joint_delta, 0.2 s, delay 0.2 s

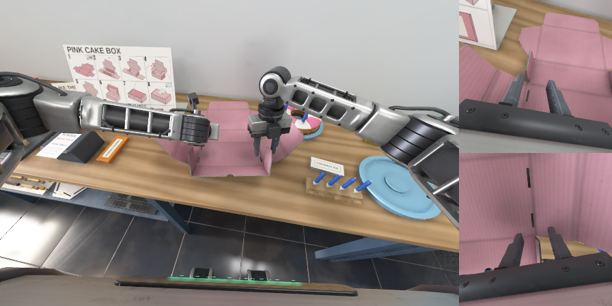R joints 69 25 -75 88 79 -103 49, 435 -101 86, -19 -4 -98, 20 -98 0, 44. L joints 83 31 -107 111 30 -79 94, 512 111 91, 70 11 -70, 4 -99 -12, 41. Torso joints 461. Base. Head 2 52. Camera 115 2 477, 62 2 -79, 3 -100 0

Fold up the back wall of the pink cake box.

R555508462541527507422509 L550516496504612581322508
